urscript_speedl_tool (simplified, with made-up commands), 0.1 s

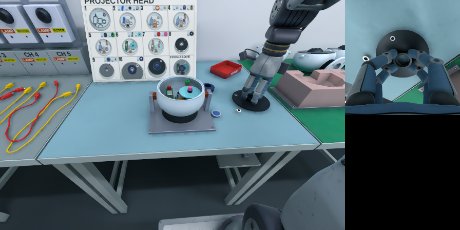R 286 289 408, 0 100 0, 71 1 71, 21, tips 19 -18 146, 18 19 146, -18 19 146, -18 -19 146. Base. Head -4 43. Camera 1071, 0 68 73, 100 0 0

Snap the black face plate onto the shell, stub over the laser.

speedl(in_tool([0.022, -0.034, -0.083, 0.00, 0.00, 0.00]), a=5)
rq_move(243)
set_thumb([0.000, 0.000, 0.000])
set_index([0.000, 0.000, 0.000])
set_middle([0.000, 0.000, 0.000])
set_ring([0.000, 0.000, 0.000])
set_base([0.000, 0.000, 0.00])
set_head([0.00, 0.00])
